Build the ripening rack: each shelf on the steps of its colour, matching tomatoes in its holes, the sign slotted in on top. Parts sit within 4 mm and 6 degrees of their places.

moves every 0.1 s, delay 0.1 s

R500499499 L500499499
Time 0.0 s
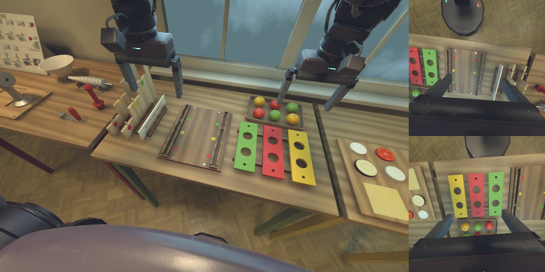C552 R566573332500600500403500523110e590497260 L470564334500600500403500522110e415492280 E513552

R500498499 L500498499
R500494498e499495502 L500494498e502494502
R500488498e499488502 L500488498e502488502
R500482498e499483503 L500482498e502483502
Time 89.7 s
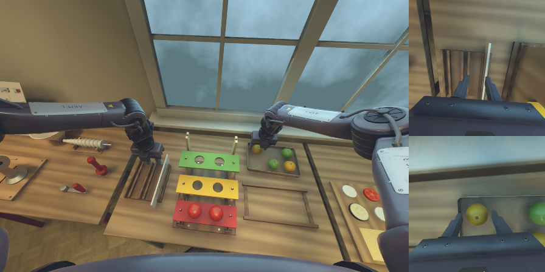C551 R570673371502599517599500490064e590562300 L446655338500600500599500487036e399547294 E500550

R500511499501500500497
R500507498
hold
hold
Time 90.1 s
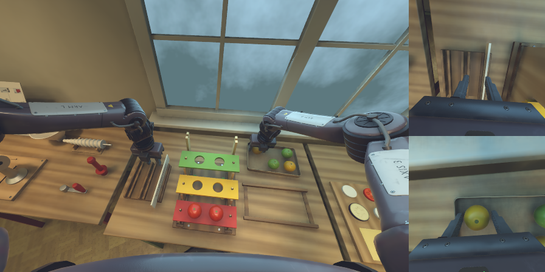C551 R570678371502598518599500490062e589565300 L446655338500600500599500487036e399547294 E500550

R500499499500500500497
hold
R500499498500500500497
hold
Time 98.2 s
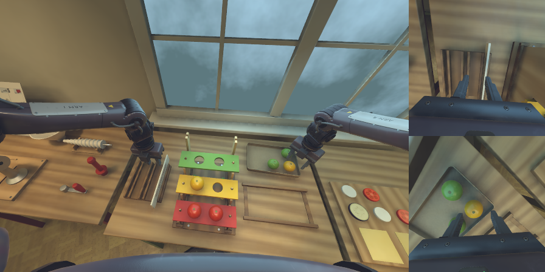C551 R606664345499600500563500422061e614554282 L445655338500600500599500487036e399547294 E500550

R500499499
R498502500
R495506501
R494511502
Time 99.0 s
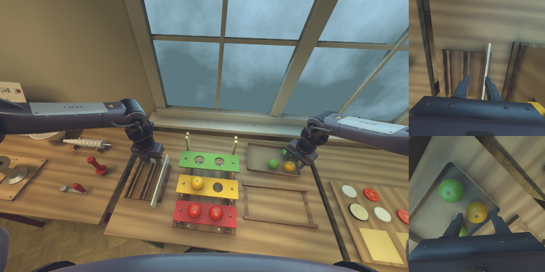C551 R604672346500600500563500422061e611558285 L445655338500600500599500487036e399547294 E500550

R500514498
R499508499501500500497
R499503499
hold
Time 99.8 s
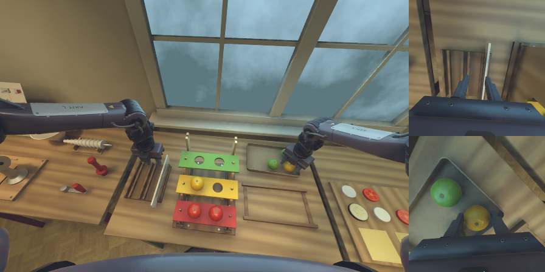C551 R604679346500600500563500422055e609563286 L445656338500600500599500487036e399547294 E500550

R500499499500500500497
hold
R499499499500500499497
hold
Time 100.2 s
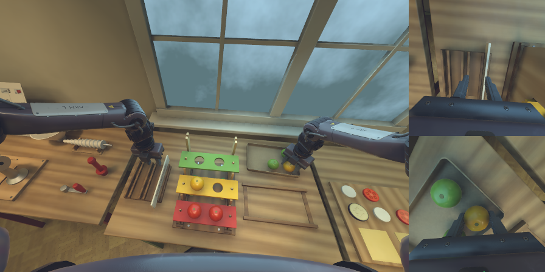C551 R604679346500600500562500422051e609563286 L445656339500600500599500487036e399547295 E500550

R499499499500500500497
R499494498
R499486498
R497477497500499500497
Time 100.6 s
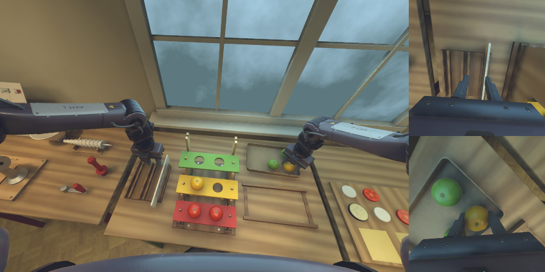C551 R604677346500600500563500422049e609563286 L445656338500600500599500487036e399547294 E500550

R492471494500498500500
R482469487500495500500
R469471478500492500500
R461474472500490500500
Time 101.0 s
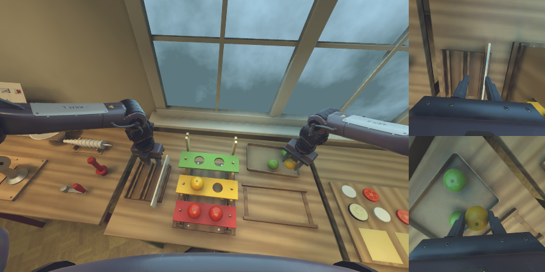C551 R598665342500600500567500426048e614556281 L445656338500600500599500487036e399547294 E500550

R457476471500489500500e506487493
R456478471500488500500
R456480471500488500500
R455481471499489500500
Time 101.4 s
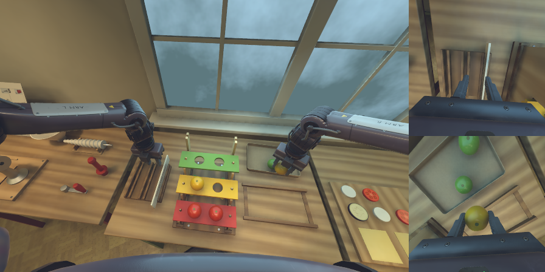C551 R579655330500600501579500439048e618551277 L445656339500600500599500487036e399547295 E500550

R454480472499488500500
R454481473500488500500
R453482474500488500500e486490518
R452483476499488500500
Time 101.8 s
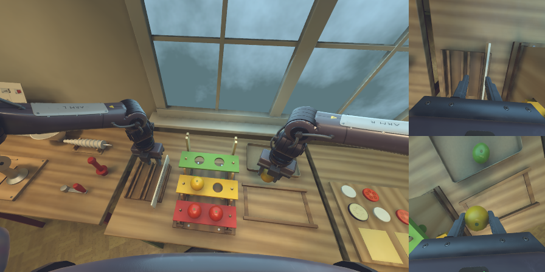C551 R556646317500600501590500456048e614548281 L445656339500600500599500487036e399547295 E500550

R449485480499488500500
R447491485500488501500
R446497490500488501500
R446504495500488500500e453501533
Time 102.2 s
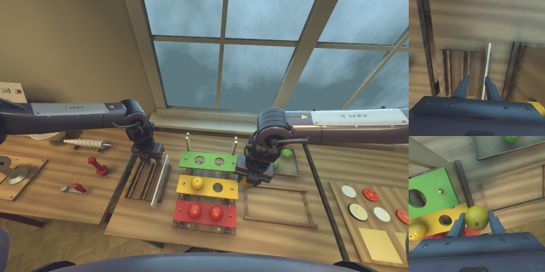C551 R533642310500600500597500474048e600546295 L446656339500600500599500487036e399547295 E500550

R448511499500489500500e448504530
R457513501500491500500
R472511501500493501500
R486507500500496501500
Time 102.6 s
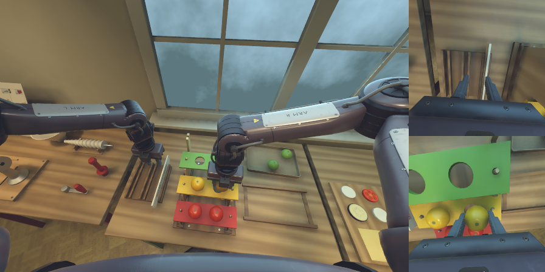C551 R516648310501600500599499487048e584549304 L446657339500600500599500487036e400548295 E500550

hold
R501499499
hold
hold
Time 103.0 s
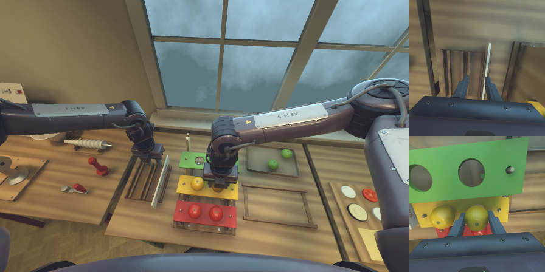C551 R513649311500600500599500489048e580550305 L446657339500600500599500487036e400548295 E500550

R501504500
R502508500
R502508499
R502507499
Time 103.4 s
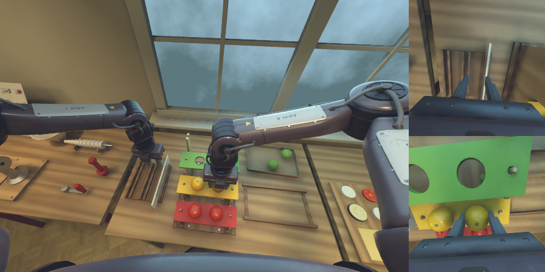C551 R513651311500600500599500489048e580551305 L446657339500600500599500487036e400548295 E500550

hold
R500501499500500500516
R500499499
hold
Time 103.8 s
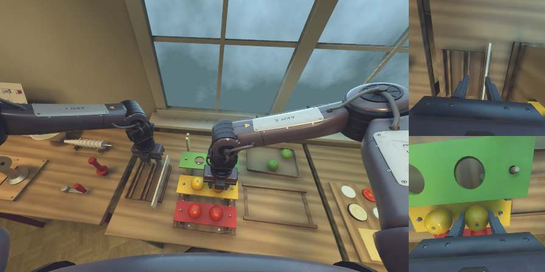C551 R513653311500600500599500489048e580552306 L446657339500600500599500487036e400548295 E500550

hold
hold
hold
hold
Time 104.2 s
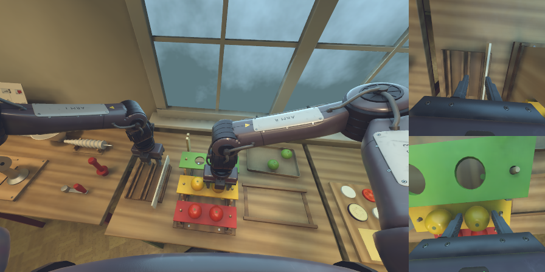C551 R513652311500600500599500489065e580552305 L446657339500600500599500487036e400548295 E500550

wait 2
R501491499
R501482499
R504475500
R510472503e510475494
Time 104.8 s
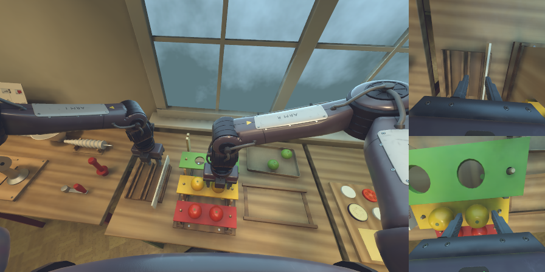C551 R514649311500600500599500489065e581550305 L446657339500600500599500487036e400548295 E500550

R524476509e518471489
R538482515e528481484
R547488519e536490480
R551494520e534497479
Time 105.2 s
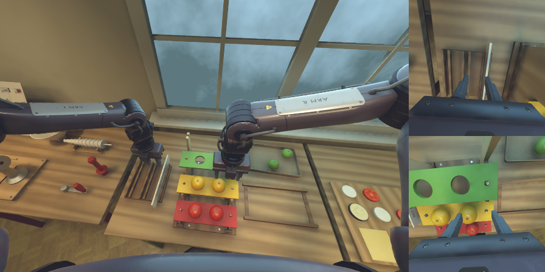C551 R524637315500600500599500489065e590539300 L446656339500600500599500487036e400547295 E500550

R550499522e530500480
R549505523e525503482
R547512523
R544518523
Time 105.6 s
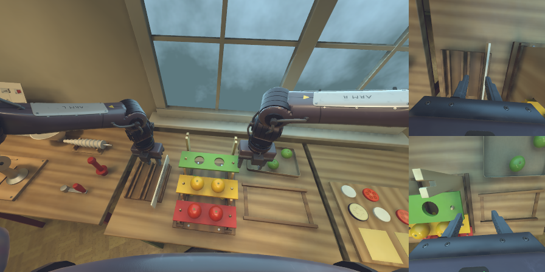C551 R545637326499600500599501489065e604539290 L445656339500600500599500487036e399547295 E500550

R542523523
R541526523
R539529523
R538530522
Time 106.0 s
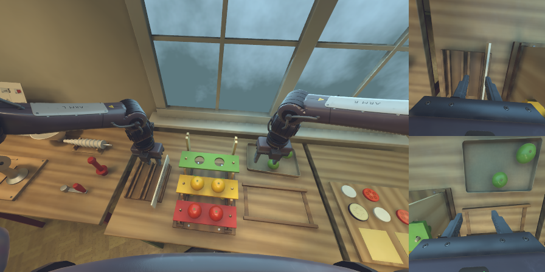C551 R567649338500600500599500489065e609545287 L446656339500600500599500487036e399547295 E500550

R536529522
R534527521
R525520515
R515512509
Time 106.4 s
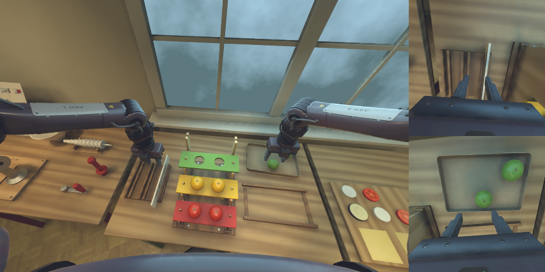C551 R582662347500600500599500489065e606552290 L445656338500600500599500487036e399547294 E500550

R506505504
hold
hold
hold
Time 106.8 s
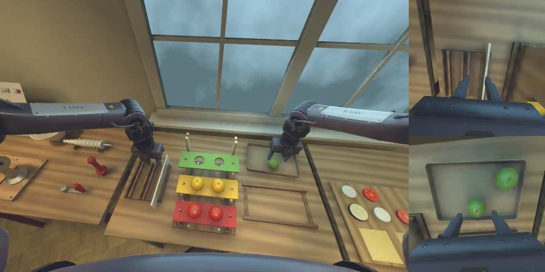C551 R585664349500600500599500489065e606553290 L445656338500600500599500487036e399547294 E500550

hold
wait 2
R498499498
hold
hold
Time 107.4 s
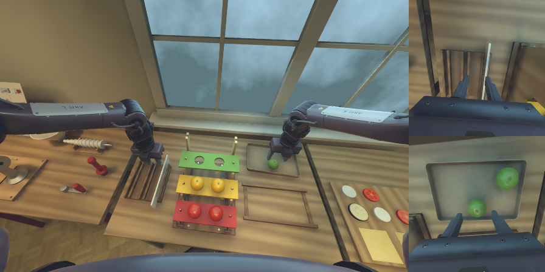C551 R585664349500600500599500489065e606552290 L445656338500600500599500487036e399547294 E500550

hold
R500504499
R500510499
R500515499
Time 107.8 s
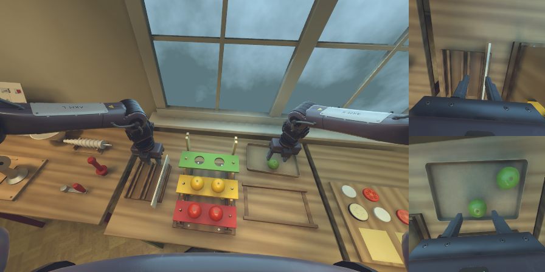C551 R585666349500600500599500489065e606553290 L445656339500600500599500487036e399547295 E500550

R500517499
R500518499
R499518499
R500514498
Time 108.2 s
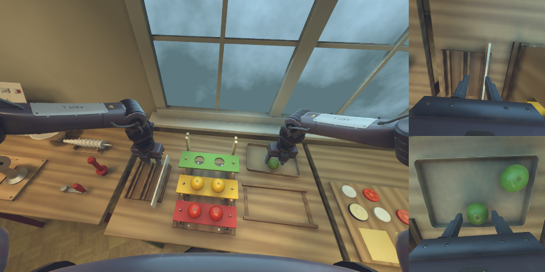C551 R585674349500600500599500489065e603557292 L445656338500600500599500487036e399547294 E500550

R500510499501500500497
R500506499
R499502499
hold
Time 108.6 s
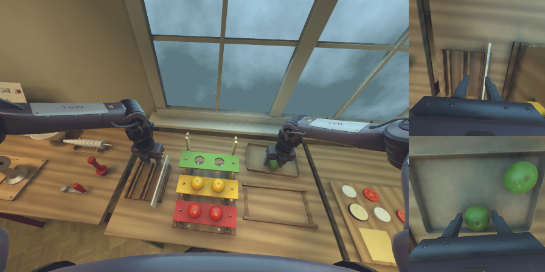C551 R585678349500600500599500489065e602561293 L445656338500600500599500487036e399547294 E500550

R500499498500500500497
R500499499
R500499499500500500497
hold
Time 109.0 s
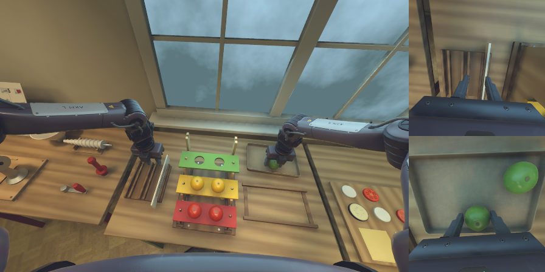C551 R585678350500600500599500489056e602561293 L445656338500600500599500487036e399547294 E500550

R500499498500500500497
hold
R500499499500500500497
hold
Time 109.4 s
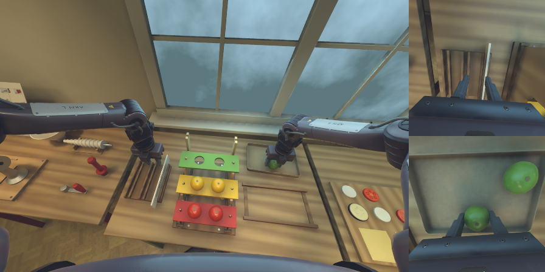C551 R585678349500600500599500489053e602561293 L445656338500600500599500487036e399547294 E500550

R499498499
R499490498500500500497
R499481498
R495471497
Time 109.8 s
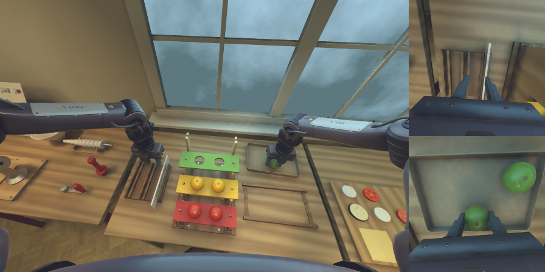C551 R585676349500600500599500489051e602560292 L445656338500600500599500487036e399547294 E500550

R487463493
R476460488500500500497
R467462484
R462464482
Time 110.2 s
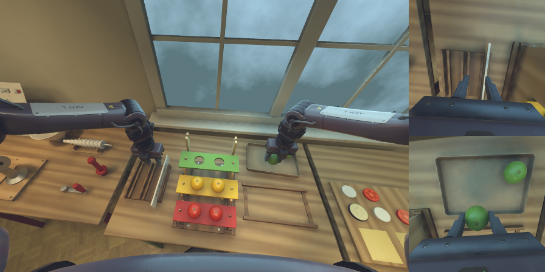C551 R575658345499600501599501489050e607550289 L445656338500600500599500487036e399547294 E500550

R460465481
R460466481
R459467482
R457469483e485486511
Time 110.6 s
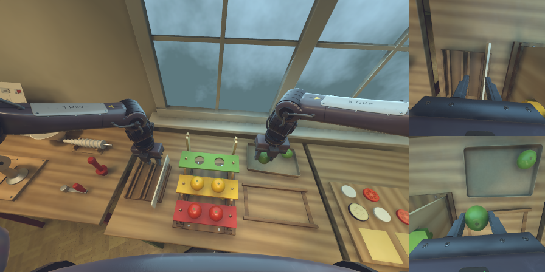C551 R560645338500600501599500489049e607546288 L446656339500600500599500487036e399547295 E500550

R455472483
R452475485e474485517
R451479487e466481519
R448485492e461487521
